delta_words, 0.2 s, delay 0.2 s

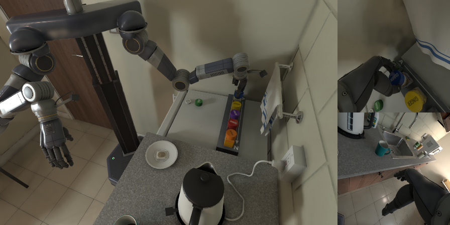R -413 550 371, 0 100 0, 32 0 -95, 96, tips 15 -12 123, 21 106 124, 4 106 125, -13 107 122, -28 104 102. L 348 647 776, -8 99 -13, -51 -15 -85, 39, tips 15 -18 124, 24 -72 126, 6 -72 125, -10 -43 56, -22 -41 51. Base. Camera 791, -5 71 71, 100 7 0

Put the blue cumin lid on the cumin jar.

L left 3 down 8 near 4 tipaway 1 tipright 1 close 15t502480496i499510498m500509498r500501500l501501501 B500500500
